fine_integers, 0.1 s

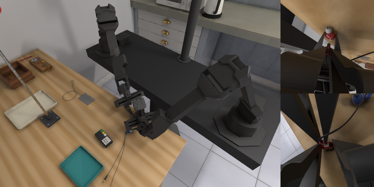R 331 71 14, 13 57 -81, 94 -32 -7, 18. L 338 85 43, -37 -76 -53, 90 -43 -2, 5. Camera 651 428 688, -48 -48 -73, -69 72 -2
33057,7137,1417,-21780,-15200,-6285,1848,33787,8502,4278,20055,12748,-11274,546

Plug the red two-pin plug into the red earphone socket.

33082,7127,1418,-21776,-15219,-6293,1730,33676,8514,4049,20175,12842,-11207,362
